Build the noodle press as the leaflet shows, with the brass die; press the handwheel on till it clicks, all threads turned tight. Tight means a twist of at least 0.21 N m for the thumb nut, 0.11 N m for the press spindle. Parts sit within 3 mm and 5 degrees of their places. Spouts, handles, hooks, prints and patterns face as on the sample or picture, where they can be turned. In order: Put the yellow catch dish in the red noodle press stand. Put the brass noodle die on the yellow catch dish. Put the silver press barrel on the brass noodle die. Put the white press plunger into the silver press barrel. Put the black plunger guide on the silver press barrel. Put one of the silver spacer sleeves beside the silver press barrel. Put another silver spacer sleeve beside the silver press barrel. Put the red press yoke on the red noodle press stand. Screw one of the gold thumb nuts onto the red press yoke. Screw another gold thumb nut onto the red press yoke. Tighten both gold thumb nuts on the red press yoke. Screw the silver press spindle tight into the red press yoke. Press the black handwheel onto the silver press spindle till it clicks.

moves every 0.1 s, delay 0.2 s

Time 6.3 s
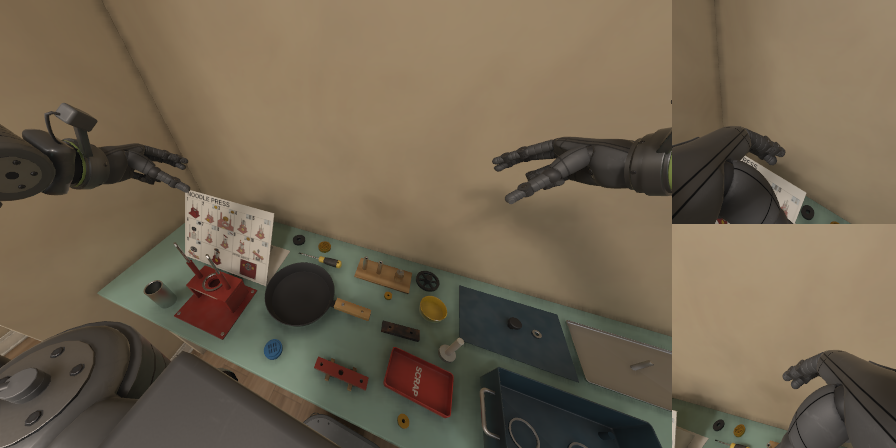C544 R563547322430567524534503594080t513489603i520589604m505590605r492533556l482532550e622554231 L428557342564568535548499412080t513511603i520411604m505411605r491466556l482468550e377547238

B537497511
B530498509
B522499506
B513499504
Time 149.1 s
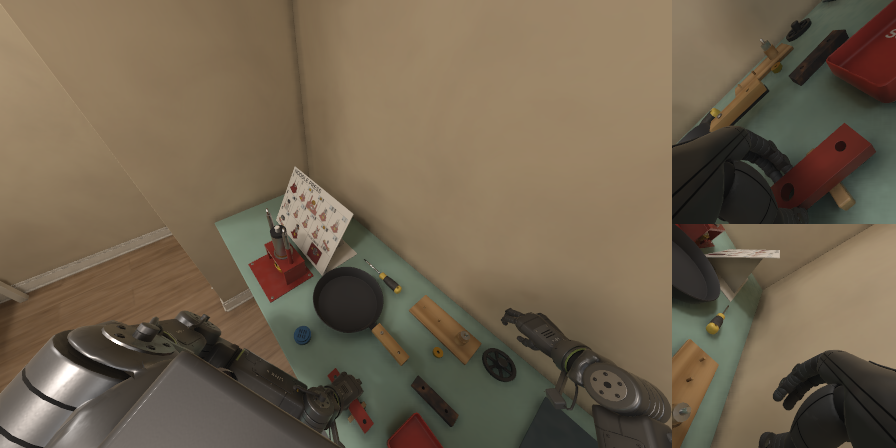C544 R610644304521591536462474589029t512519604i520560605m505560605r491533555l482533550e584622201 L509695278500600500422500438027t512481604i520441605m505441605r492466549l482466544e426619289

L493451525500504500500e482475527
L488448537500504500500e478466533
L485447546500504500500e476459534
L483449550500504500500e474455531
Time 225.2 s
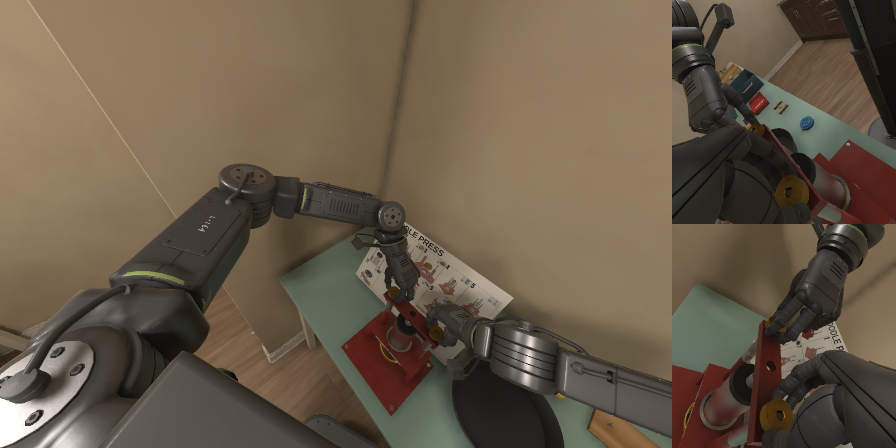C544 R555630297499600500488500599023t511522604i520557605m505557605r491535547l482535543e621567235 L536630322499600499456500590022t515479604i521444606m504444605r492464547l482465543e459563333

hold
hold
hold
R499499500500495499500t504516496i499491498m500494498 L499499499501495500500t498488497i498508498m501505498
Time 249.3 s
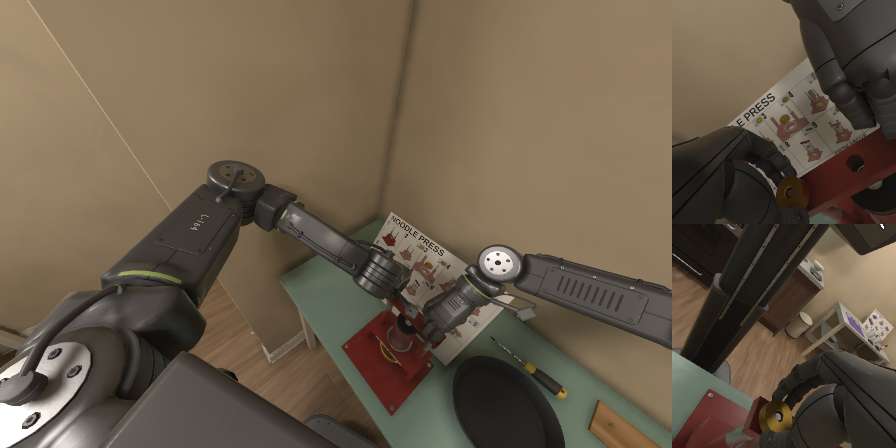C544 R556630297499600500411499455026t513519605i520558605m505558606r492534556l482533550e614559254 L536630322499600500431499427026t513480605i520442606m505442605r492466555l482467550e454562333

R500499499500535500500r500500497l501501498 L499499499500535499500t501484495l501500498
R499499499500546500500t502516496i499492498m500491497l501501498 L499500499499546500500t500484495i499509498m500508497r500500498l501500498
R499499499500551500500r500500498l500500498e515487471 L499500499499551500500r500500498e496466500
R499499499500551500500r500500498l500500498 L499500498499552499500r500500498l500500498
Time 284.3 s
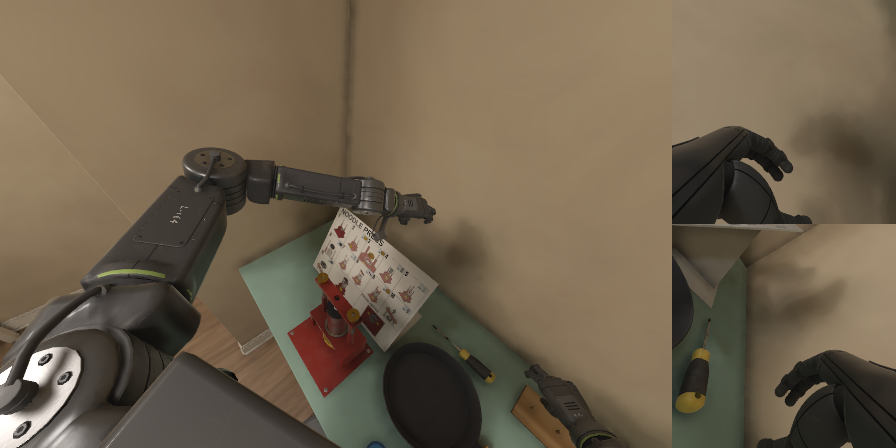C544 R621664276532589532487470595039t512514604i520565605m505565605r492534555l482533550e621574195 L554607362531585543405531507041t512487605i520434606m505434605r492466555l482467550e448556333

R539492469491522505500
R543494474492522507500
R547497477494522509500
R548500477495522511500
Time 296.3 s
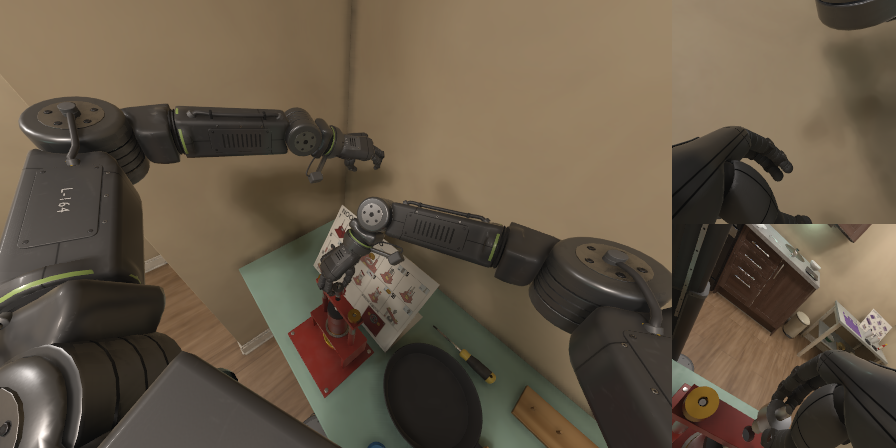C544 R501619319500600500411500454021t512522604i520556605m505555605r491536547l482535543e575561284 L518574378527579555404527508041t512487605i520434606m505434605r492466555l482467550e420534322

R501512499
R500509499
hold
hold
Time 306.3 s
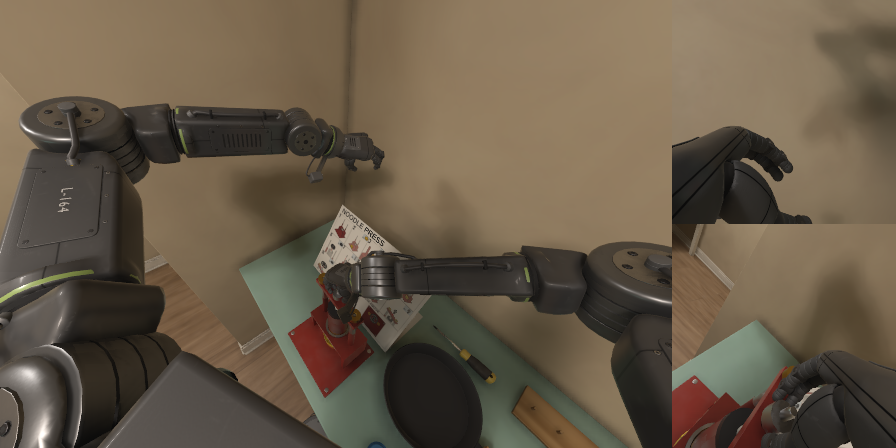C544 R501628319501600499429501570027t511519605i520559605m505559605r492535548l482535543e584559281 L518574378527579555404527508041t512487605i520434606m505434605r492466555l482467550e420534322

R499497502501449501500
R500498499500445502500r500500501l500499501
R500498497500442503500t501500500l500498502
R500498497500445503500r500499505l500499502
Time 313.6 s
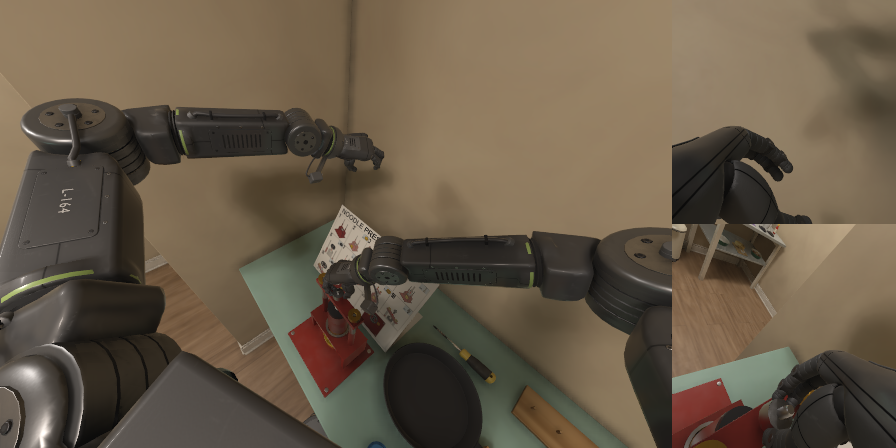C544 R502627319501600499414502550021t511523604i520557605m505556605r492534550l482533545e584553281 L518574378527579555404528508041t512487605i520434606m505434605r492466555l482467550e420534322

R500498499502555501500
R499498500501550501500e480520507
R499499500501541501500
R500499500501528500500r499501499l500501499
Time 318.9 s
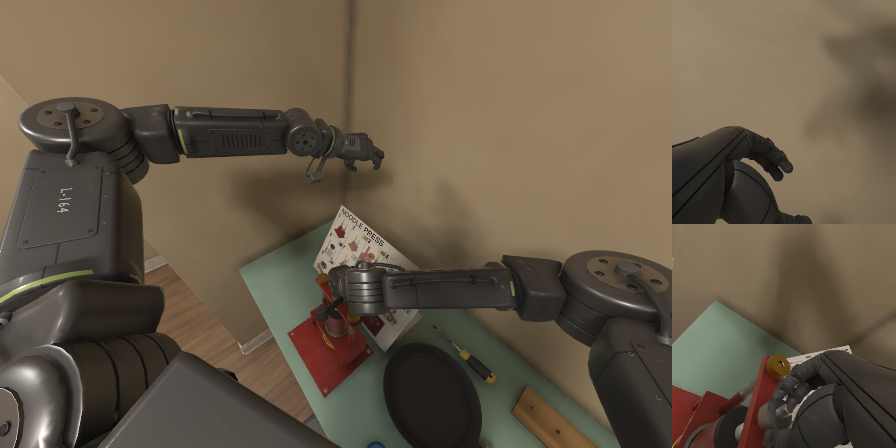C544 R501628319499600500471500596021t510523604i521557605m505556605r492534548l482534544e580564282 L518574378527579555404527508041t512487605i520434606m505434605r492466555l482467550e419534322

hold
hold
hold
R499499499499495500500t505512497i499495499m500495498r500501500
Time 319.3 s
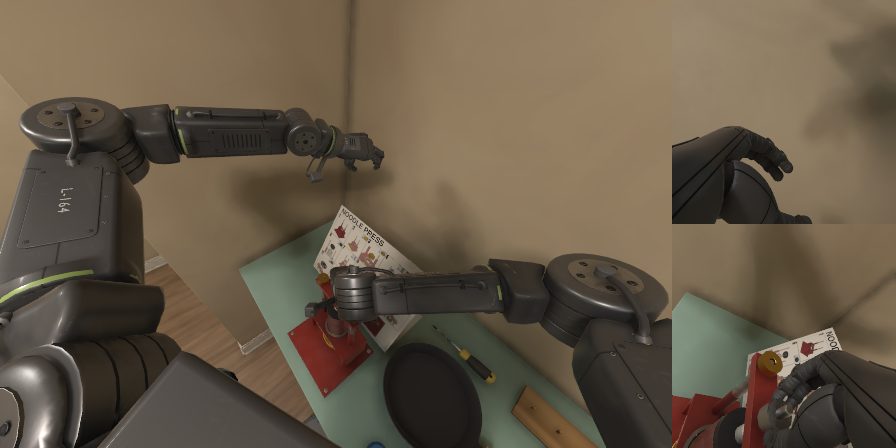C544 R501628319499600501485499599021t510523605i520557605m505555605r492535547l481535543e578566283 L518574378527579555404527508041t512487605i520434606m505434605r492466555l482467550e419534322

R499499499499488500500t501504500i500499500m500499500e508493498
R499499499500473500500t500499500i500501500m500501500r500499500
R499499499500458500500t500499500i500501500m500502500r500499500
R501500499500448499500t500499500i500502500m500502500e519473494
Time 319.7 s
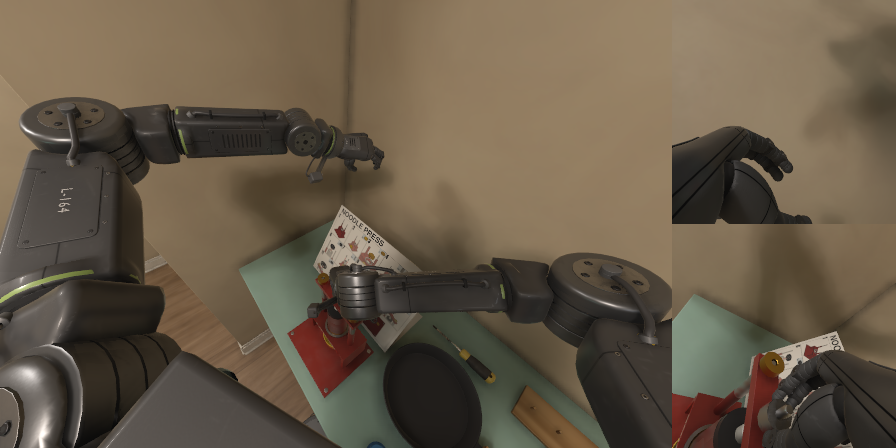C544 R501628319499600500478500597022t510522605i520557605m505556606r492536547l481535543e579566283 L518574378527579555404527508041t512487605i520434606m505434605r492466555l482467550e419534322

R502499499500444500500t500499500i500502500m500502500
R502498499500447501500i500501500
R502497500501451501500i500499500
R500496502502453501500e499498501
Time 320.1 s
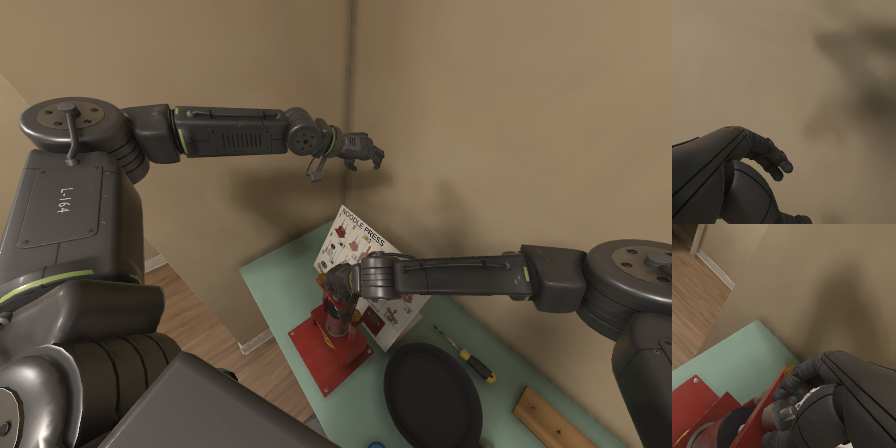C544 R501628319501600499429502570027t510520605i520559605m505560606r492535547l481535543e584558281 L518574378527579555404528508041t512487605i520434606m505434605r492466555l482467550e420534322

R500497502502452501500m500499499
R500498500500448502500
R501499498499444502500t500498500r500500501l500500501
R500498497499444503500
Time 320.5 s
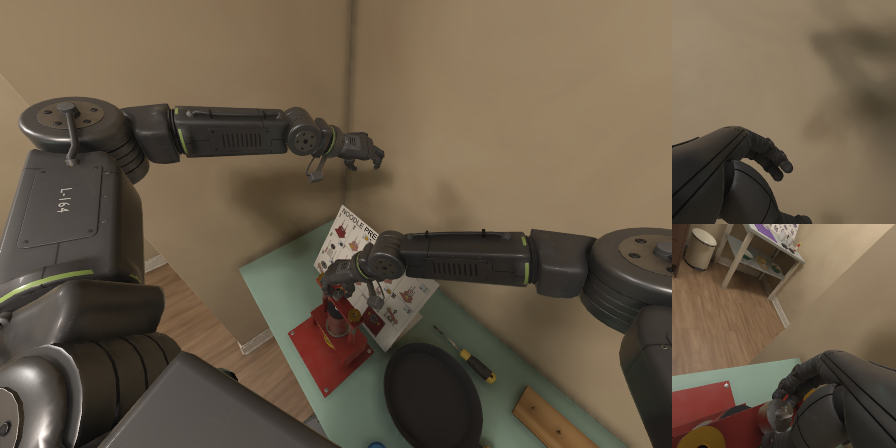C544 R502628320502600501403502524027t510520605i520559605m505559605r492535547l481535543e584554282 L518574378527579555404528508041t512487605i520434606m505434605r492466555l482467550e420534322

R499498497500452502500e472523508
R499498497500464502500
R499499497500478501500
hold
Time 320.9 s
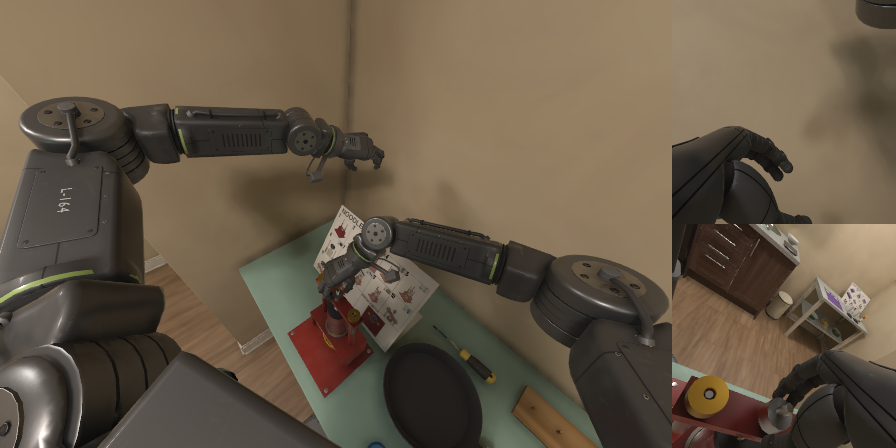C544 R501627320500600500406500467029t510518605i520559605m505559605r492535548l481535544e578567282 L518574378527579555404527508041t512487605i520434606m505434605r492466555l482467550e419534322

Rt501501500r500500502l500500501
Rt502501500l501498504
Ri500501500m501500500r500499505
Rt502504499i500498500m501499500r500499506l501499505
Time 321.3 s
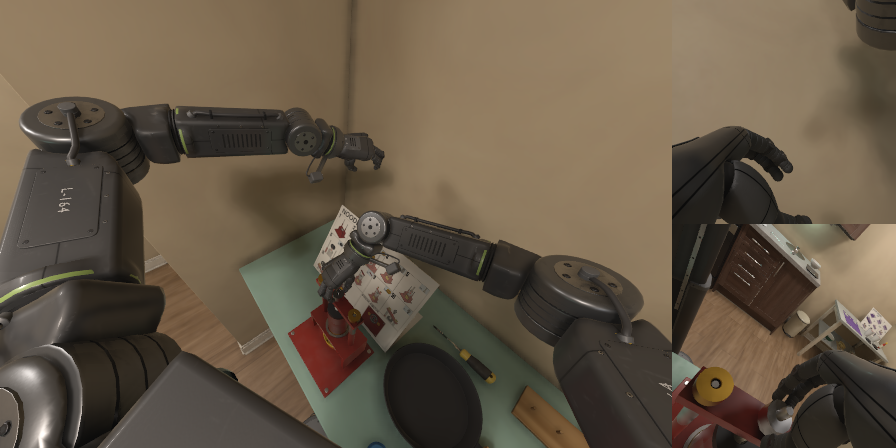C544 R501628319499600500411499454028t510518605i520558605m505559605r492535549l481535544e574569284 L518574378527579555404527508041t512487605i520434606m505434605r492466555l482467550e420534322

R501499498501501500500t501507499i500495500m500496500
R501499498
R501499498500503500500t501500500i500499500m500496500
R501500498500504500500t501503499i499497499m500499500
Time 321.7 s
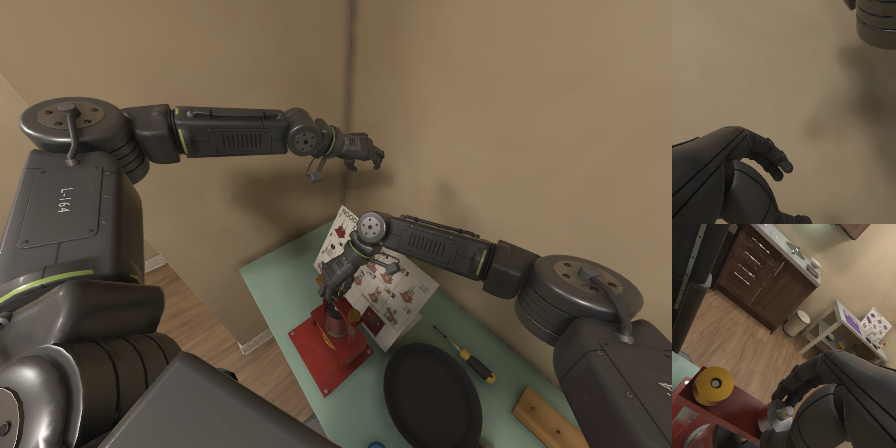C544 R501628319499600500411500455024t512521605i520557606m505557605r492534555l482533550e574569284 L518574378527579555404528508041t512487605i520434606m505434605r492466555l482467550e420534322

R501500499500512500500t501510498i499494499m500497499r500500499l500500499
R501500499500521500500t502516496i499492498m500495498r500500497l500500498e514494496
R501499499500533500500t502516496i499492498m500494498
R501499498500543500500t502516495i499491497m500493497l501500498
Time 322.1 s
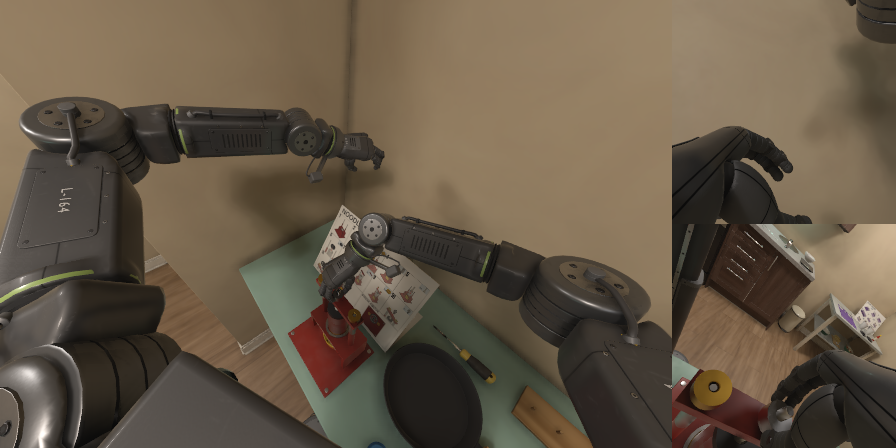C544 R501628319500600500408500462022t512521604i520556606m505556605r492534555l482533550e576568283 L518574378527579555404528508041t512487605i520434606m505434605r492466555l482467550e420534322

R501499498500549500500t502516496r500500498l501500498e520466495
R501499498500551501500t502515496i498490497r500500498
R501499498500550501500r500500498l500500498e504459500
R500499497500548502500e506486497 Le502497501
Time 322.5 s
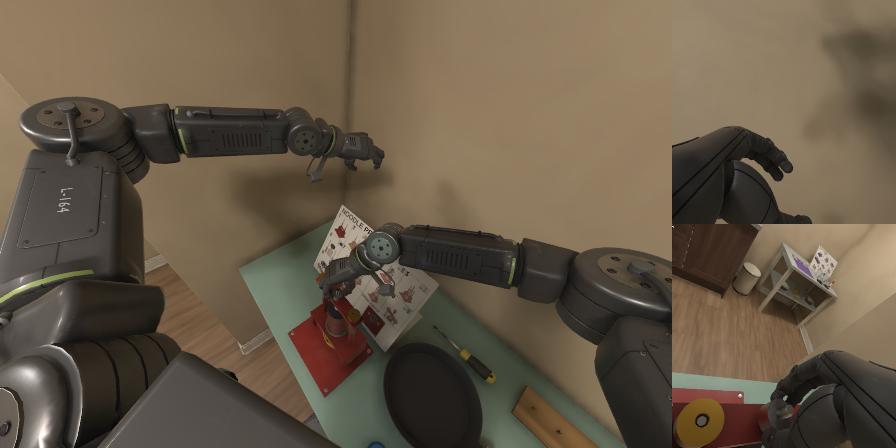C544 R501627320501600500400501508021t512523604i521556605m505556605r492534552l483533547e582562282 L518574378527579555404528508041t512487605i520434606m505434605r492466555l482467550e419534322

R500499497500548502500r500500498l500500498
R500499498500550502500
R500499499501553502500
R500498499502555501500t505515496r499501499l500501499
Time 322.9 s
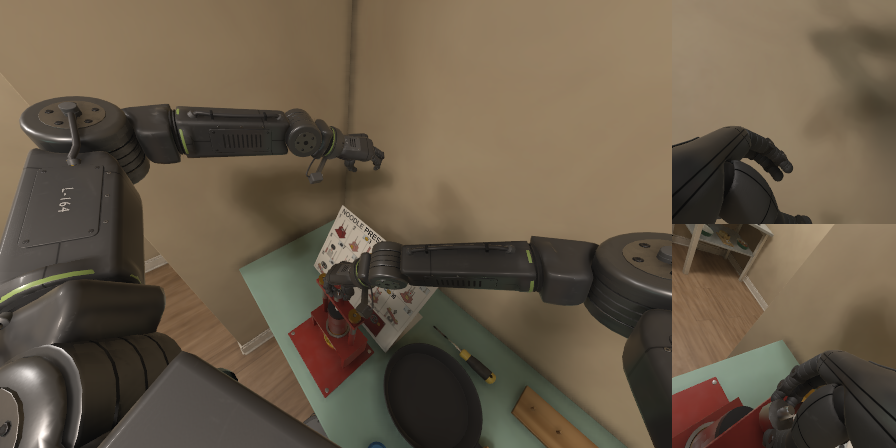C544 R502628319501600499419501558021t510523604i520556605m505556605r492533550l482533545e585555281 L518575378527579555404527508041t512487605i520434606m505434605r492466555l482467550e420534322

R500498499502552501500e481525506
R500498499501545500500
R500498499501533500500r500501499l500501499
hold
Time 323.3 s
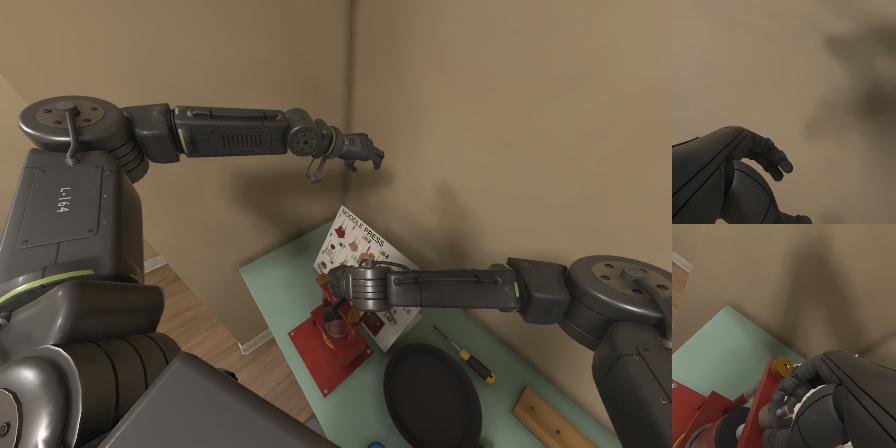C544 R501628319499600500464500593021t511523604i520556605m505556605r491534548l482534544e583565281 L518574378527579555404527508041t512487605i520434606m505434605r492466555l482467550e419534322

hold
hold
Rt504514496i499492498m500495498r500501499
R500499499500501500500
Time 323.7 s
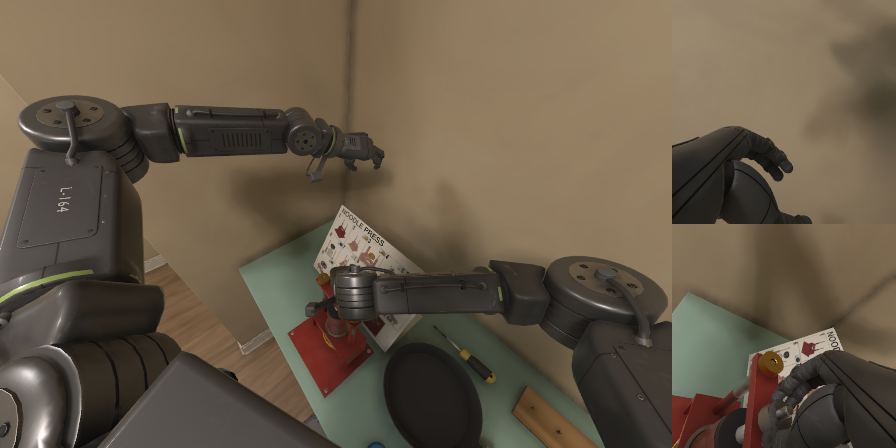C544 R501628319499600500485500599021t511522604i520556605m505556605r492535548l482535543e579567282 L518574378527579555404527508041t512487605i520434606m505434605r492466555l482467550e420534322

hold
Rt505515496i498491498m500494498
Rt504513497i498493498m500495499
R500499499500495500500t501505499i499497499m500498499e502495500
R500499498500488500500t499500500i501500500m500501500e506491499
R500499498500474500500t500499500i501501500m500502500
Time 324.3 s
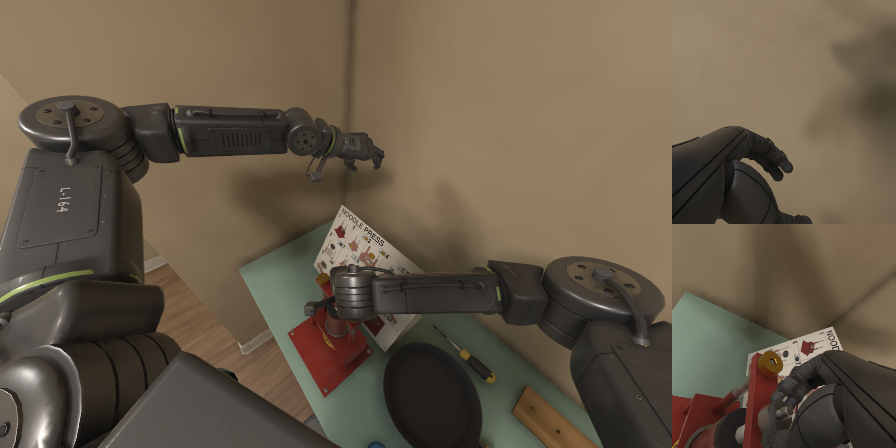C544 R501628320499600500486500599021t512522604i520556606m505556605r492536547l482535543e578568283 L518574378527579555404527508041t512487605i520434606m505434605r492466555l482467550e419534322

R500499498500460500500t500499500i500502500m500502500
R502499498500449500500t500499500i500502500m500502500e518475494
R502499498500444500500i500502500
R502499498501445501500
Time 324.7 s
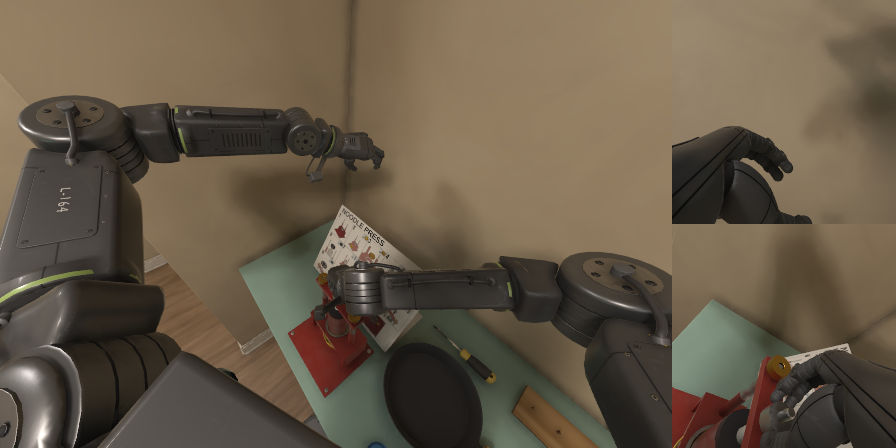C544 R501628319500600500463500593025t512520605i521557606m505558605r492536547l482535543e582564282 L518574378527579555404528508041t512487605i520434606m505434605r492466555l482467550e420534322

R501498500501449501500
R501497502502452501500e498497501 Le502501501
R500496502502451501500m500498499
R500497500501447502500i500501500r500499501l500500501
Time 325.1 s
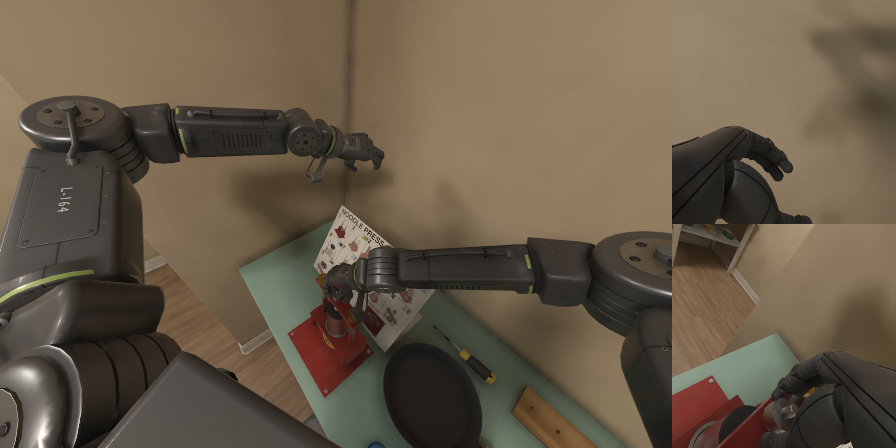C544 R501629319501600499416502554028t512519605i521559606m505560605r492536547l482535543e583553281 L518574378527579555404527508041t512487605i520434606m505434605r492466555l482467550e419534322

R500498498500443502500t501500500i499501500m500499500r500498503l500499503
R500499497499444503500i499500500r500499505
R499499497499452502500l500500502e472522508
R499498497500464502500r500500502l500500501
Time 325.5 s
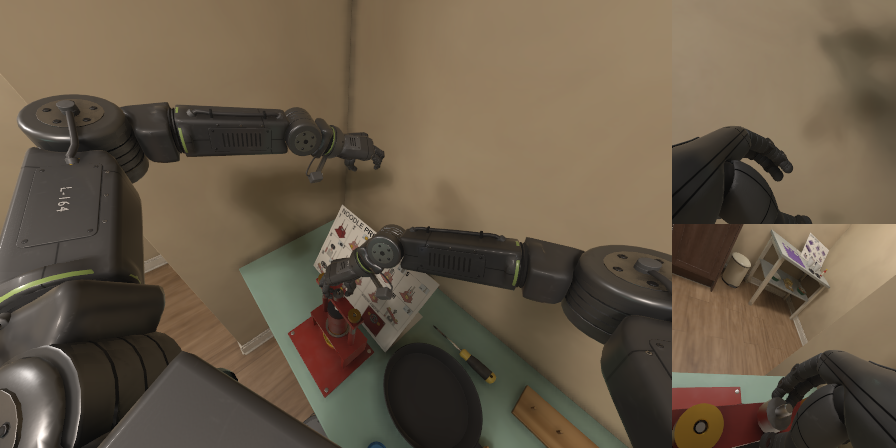C544 R502628320502600501400502501028t512519605i521560606m505559604r492535548l482535544e583563281 L518574378527579555404527508041t512487605i520434606m505434605r492466555l482467550e420533322

R499498497500479501500
Rr500500501l500500501
Rr500500502l500500501
Rl500500501
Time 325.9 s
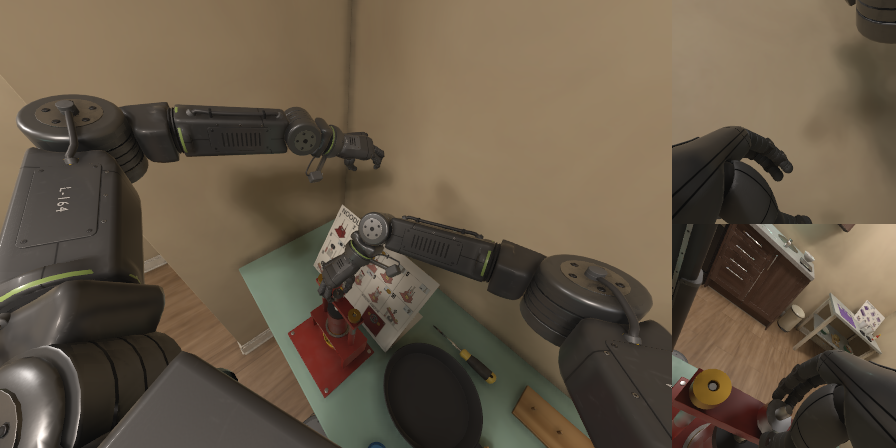C544 R501627319499600500410499457027t512519605i520559606m505558605r492534552l481534546e576568283 L518574378527579555404528508041t512487605i520434606m505434605r492466555l482467550e420533322

Rl500500501
Rt500503500i500497500m500499501r500500502l501499503
Rt500506500i500494500m500496501
R501500498t500506500i500494500m500495500
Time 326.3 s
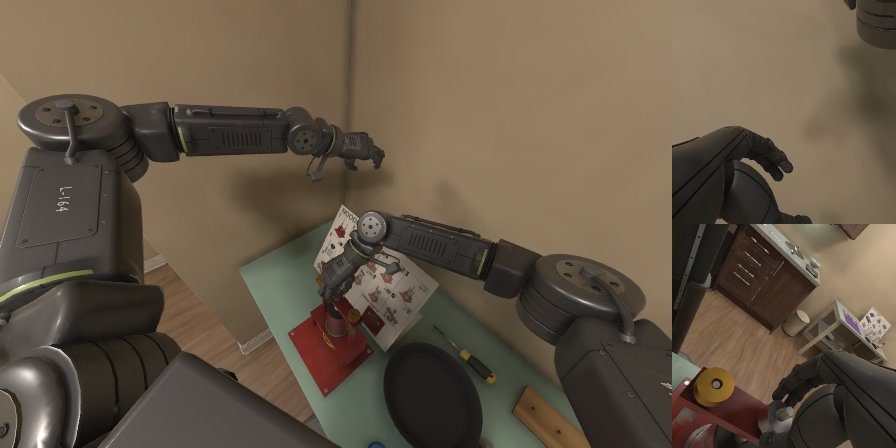C544 R501627319499600500411499455027t512519605i520559606m505558605r492534554l481534547e574568284 L518574378527579555404527508041t512487605i520434606m505434605r492466555l482467550e420533322

R501500498500502500500t500501500i500499500m500494500
R501500498500504500500t501506499i499496499m500497499
R501500498500512500500t501513497i499493498m500495498r500500498l500500498
R501500498500521500500t502516496i499492498m500494497
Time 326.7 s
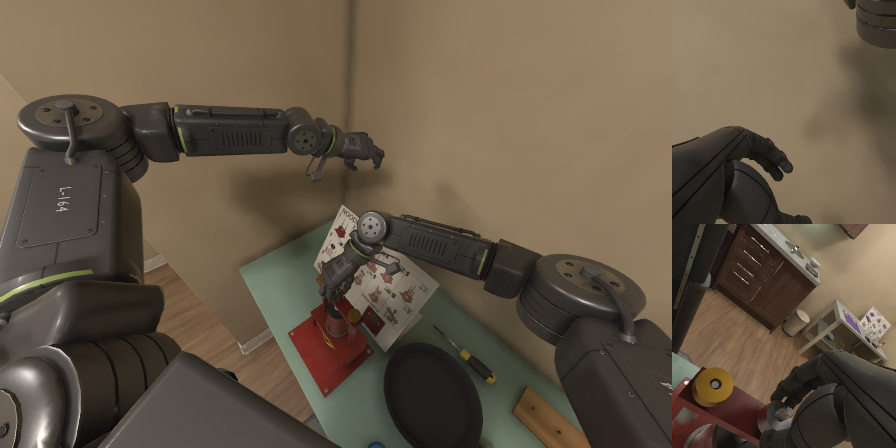C544 R501627319499600500411500455023t512520605i520556606m505556606r492534555l482533550e575568284 L518574378527579555404528508041t512487605i520434606m505434605r492466555l482467550e420533322

R501500499500533500500t502513496i499494498m500495497r500500497e523489492
R501500498500543500500t502513496i499493498l501500498
R501500498501549500500t502514496m500494498r500500498
R501500498501551501500t502516496i498491498m500492498r500500498l501500498e512456498
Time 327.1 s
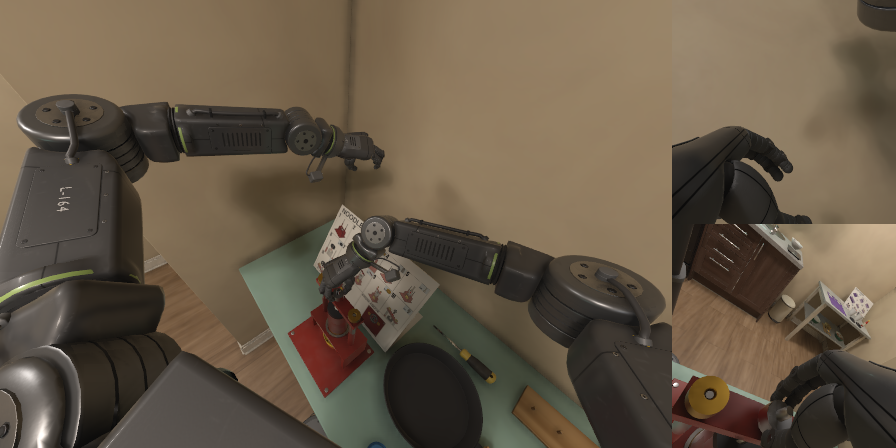C544 R501627319500600500403500474021t512522605i520556606m505556606r492534553l482533548e579567282 L518574378527579555404527508041t512487605i520434606m505434605r492466555l482467550e420533322

R501500498500550501500r500500498l500500498e505464500
R500500497499549502500t503516496i498490497m499492497r500500498e507489497 Le502499501
R500500497499549502500r500500498l500500498
R500500498501552502500r500500498
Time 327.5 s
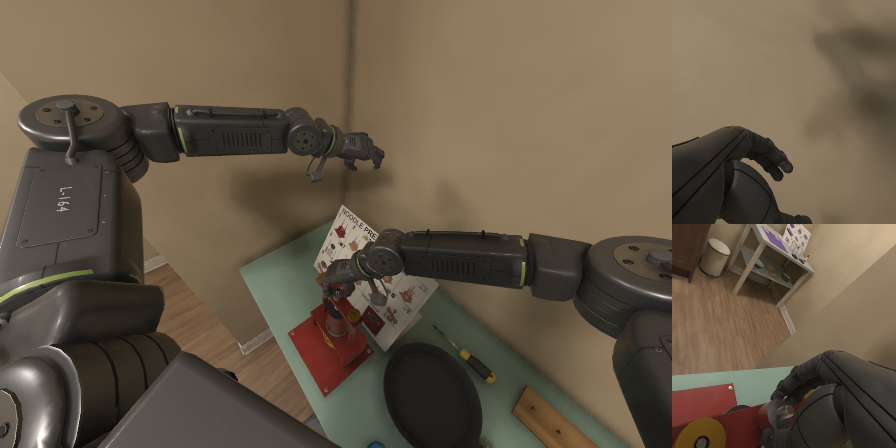C544 R502628320502600501404501529021t512522604i520556606m506556606r492534551l483533546e584555282 L518574378527579555404528508041t512487605i520434606m505434605r492466555l482467550e420534322

R501499499502554501500
R500499499502556501500
R500499499502551501500e480525506
R500499499501543501500r500501499l500501499
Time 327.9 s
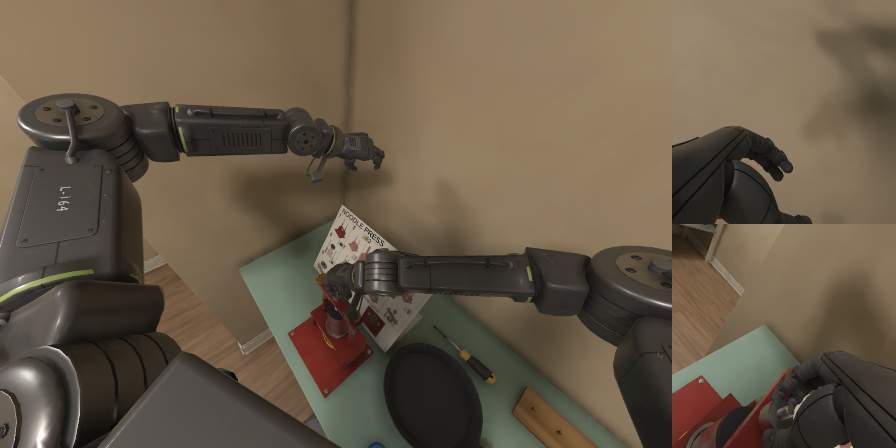C544 R501628319500600499434501575021t512523605i520556606m505556605r492534549l482533544e585561280 L518574378527579555404527508041t512487605i520434606m505434605r492466555l482467550e420533321

R500499499501530500500
R500499499501518500500
hold
Rt504516495r499501499l500501500
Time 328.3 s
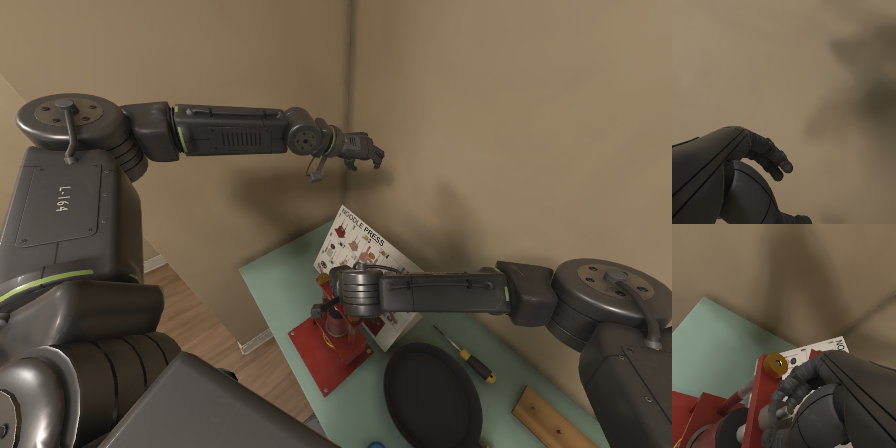C544 R501628319499600500478500598021t512522605i520556606m505556605r492534548l482534543e580568282 L518574378527579555404527508041t512487605i520434606m505434605r492466555l482467550e420533322

R500499499500501499500
Re499497501
hold
hold
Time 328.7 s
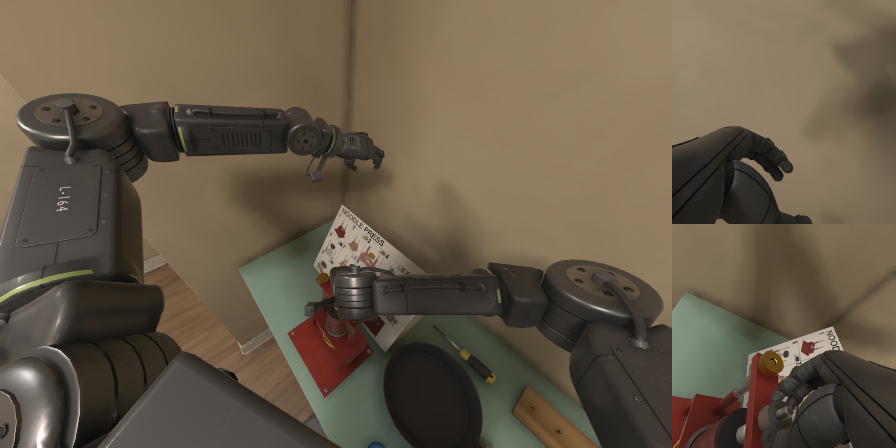C544 R501628319499600500486500599021t512522605i520556605m505555605r491535547l482535543e579569282 L518574378527579555404527508041t512487605i520434606m505434605r492466555l482467550e420533322

R500499498500495500500t503513497i499493498m500495498r500501500
R500499498500487500500t501504499i500498499m500498499r500501500
R500499498500472500500t500499500i500501500m500501500r500499500e517487495
R500499498500458500500i500501500m500501500r500499500
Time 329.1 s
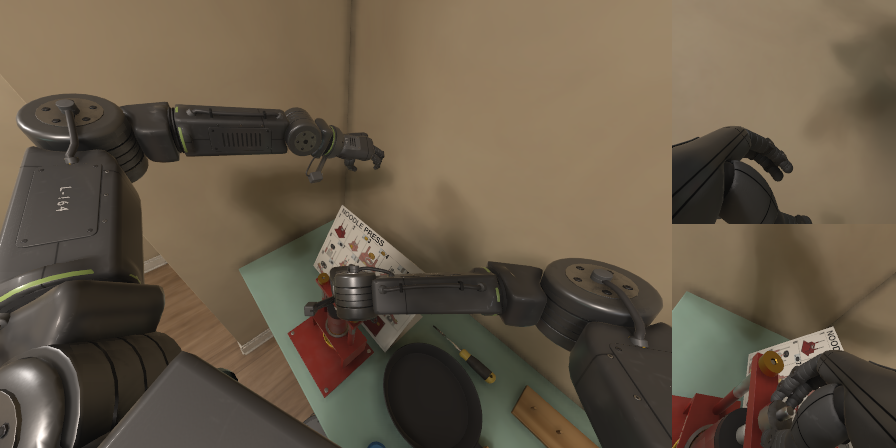C544 R501628320500600500485500599021t512522605i520555605m505555605r491536547l482535543e578568282 L518574378527579555404527508041t512487605i520434606m505434605r492466555l482467550e420533322

R501499498500448500500t500498500i500502500m500502500
R501499498500444500500t500498500i500502500m500502500e511465498
R501499498501445501500
R502498500501449502500
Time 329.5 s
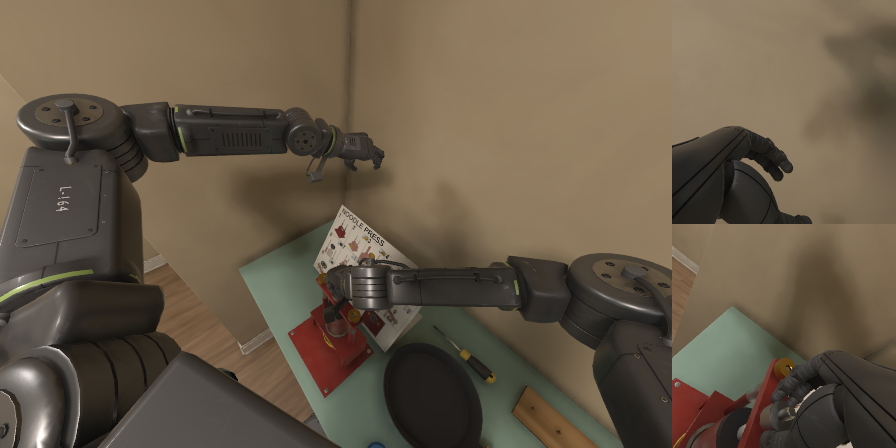C544 R501628319501600499448501585025t512520605i521557605m504558605r491535547l482535543e584563281 L518574378527579555404528508041t512487605i520434606m505434605r492466555l482467550e420533322

R501497502502450502500e498502501
R500497503502449502500m500499499
R500497500501446502500i500501500r500500501l500500501
R500498497500443502500t500501500r500500503l500498502
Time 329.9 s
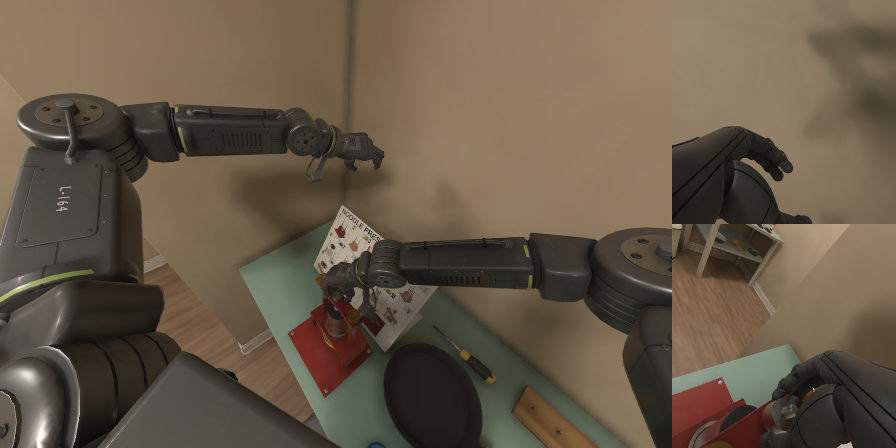C544 R502629319502600499409502541028t512518605i521559605m504560606r491535547l482535543e584554281 L518574378527579555404527508041t512487605i520434606m505434605r492466555l482467550e420533322

R500498496499446502500m501500500l501498502
R499498497500454502500r500500503l501499502
R499498497500467502500e476509508
R500499498500481501500l500500501
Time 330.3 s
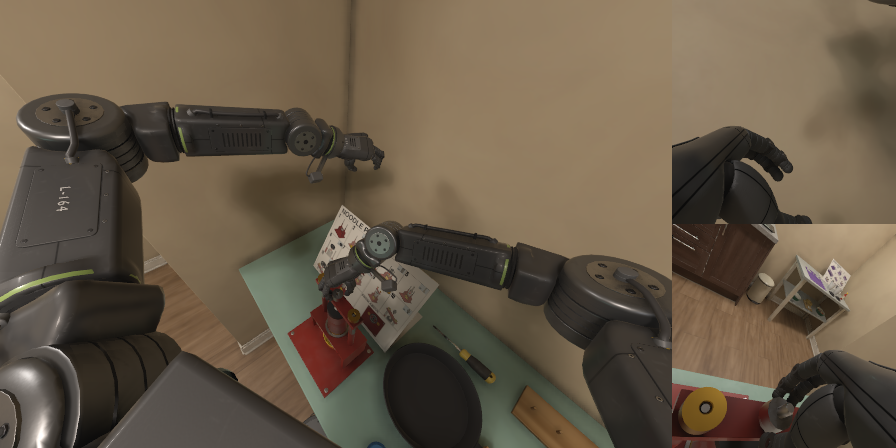C544 R501628320501600500402501482028t512519605i521560606m505559605r491535550l482533545e580567282 L518574378527579555404527508041t512487605i520434606m505434605r492466555l482467550e419533322

Ri499499500r500499502l500500501
Rr500499503l500500501
R501499498r500500502l500500501
Rr500500502l500500501
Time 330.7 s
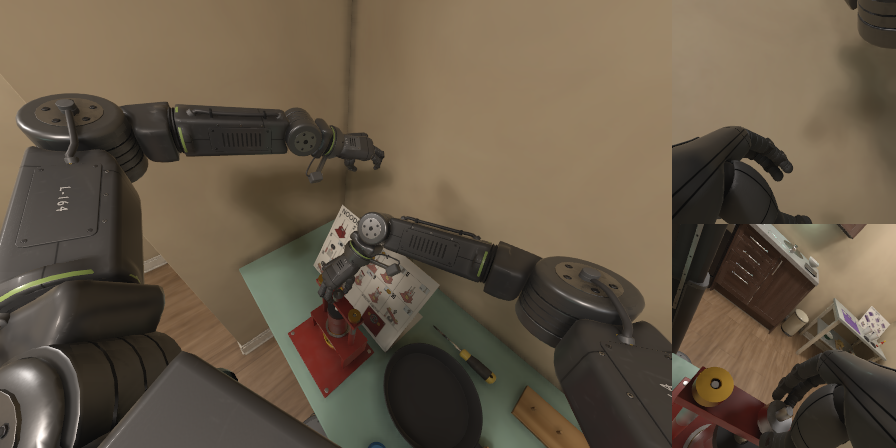C544 R501628319499600500411499455028t512519605i520560605m505559605r492535552l482533546e575569283 L518574378527579555404528508041t512487605i520434606m505434605r492466555l482467550e420533322

Rt500504500i500497500m500498501r500500502l500499503
Rt500506500i500494500m500496501
R500500499501501500500m500495500
R500500498501503500500t500500499i500500499
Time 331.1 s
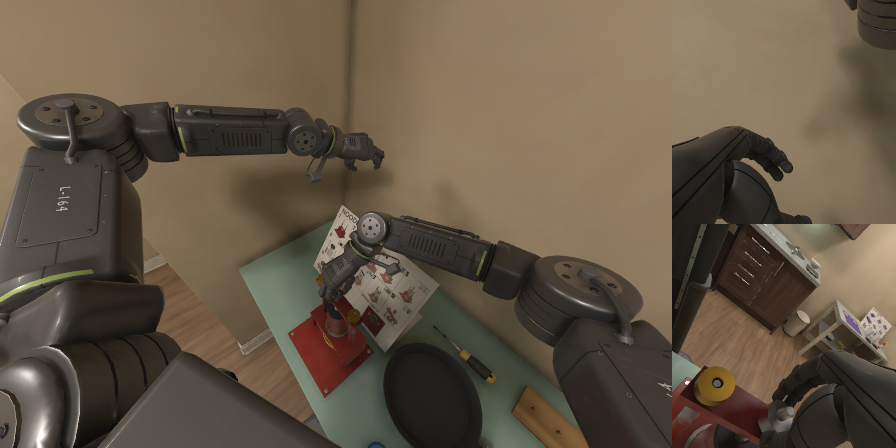C544 R501628319499600500411499455025t512520605i520558606m505558605r492534555l482533549e574569284 L518574378527579555404527508041t512487605i520434606m505434605r492466555l482467550e420533322

R501500498500506500500t501508498i500497499
R501500499500513500500t501514496i499494498m500495498r500500497l501501498
R501500499500523500500t502516496i499493498
R501500499500535500500m500494497
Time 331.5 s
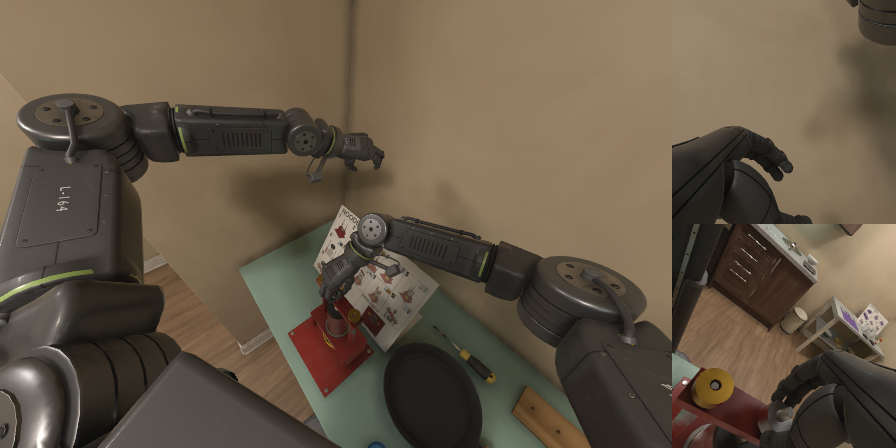C544 R501628319499600500409500458023t512521605i520556605m505556606r492534555l482532550e575569284 L518574378527579555404527508041t512487605i520434606m505434605r492466555l482467550e420533322

R501499498500544500500i499493498r500500498l501500498e524479493
R500499499500550500500t502515496i499492498m499493497r500500498
R500499499500553501500t502516496r500500498l500500498
R501499498500552502500r500500498l500500498e508468499
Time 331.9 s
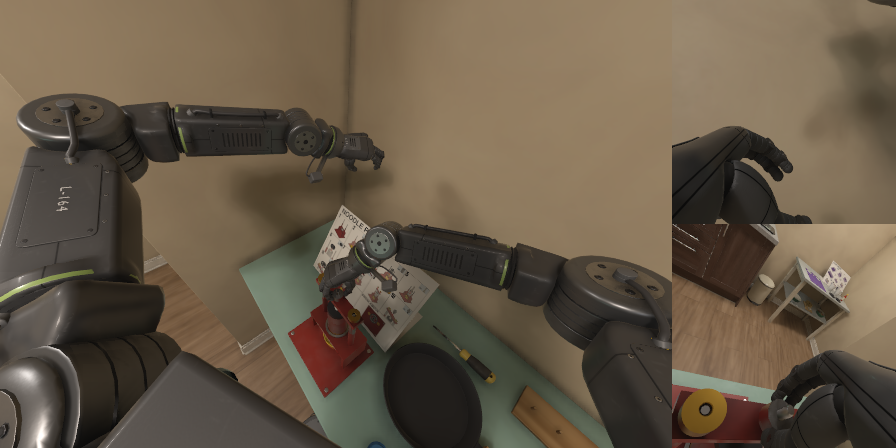C544 R501628320501600500400501496021t512522604i520556605m506556605r492534552l483533547e581566282 L518574378527579555404527508041t512487605i520434606m505434605r492466555l482467550e420533322

R500499497500550502500t501516496i498491498r500500498
R500499497500550502500
R500499498500553502500r500501498l500501498
R500499499501555502500
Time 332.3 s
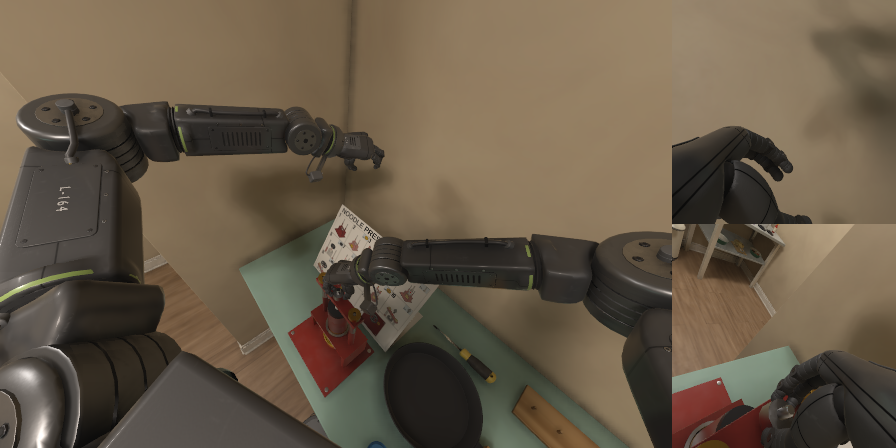C544 R502628320501600500414501551021t512523604i520556605m505556605r492534550l482533545e585555281 L518574378527579555404528508041t512487605i520434606m505434605r492466555l482467550e420533322

R500498499501555501500e486532503
R500498499501549501500e479519507
R500499499501540500500t503515496r500501499l500501499
R500499499501527500500
